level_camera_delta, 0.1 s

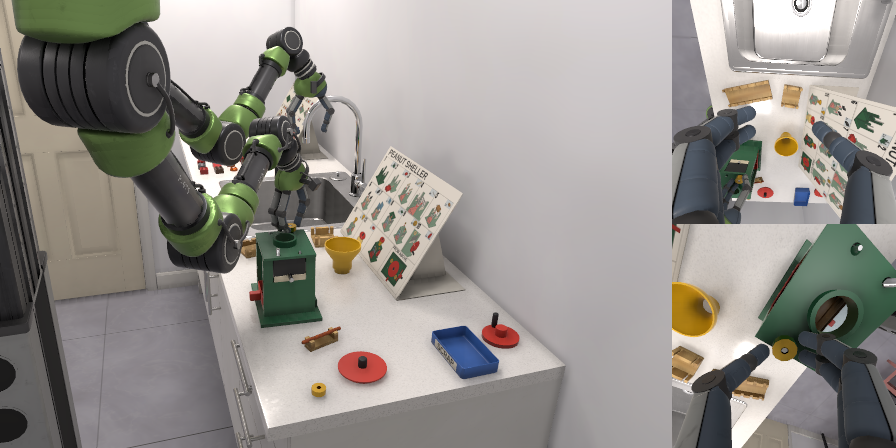R -92 527 1228, -2 100 -4, -58 -4 -82, 32, tips 0 -25 146, 12 24 147, -12 24 147. L -62 377 1562, 0 100 0, 96 0 28, 62, tips 0 40 146, 12 -39 147, -12 -39 147. Base. Camera 709, 1 39 92, 100 -3 0

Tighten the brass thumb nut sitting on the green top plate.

R501499501501485500501t500500500i500500500m500500500 L500500500500500500501t500500500m500500500 B500500500
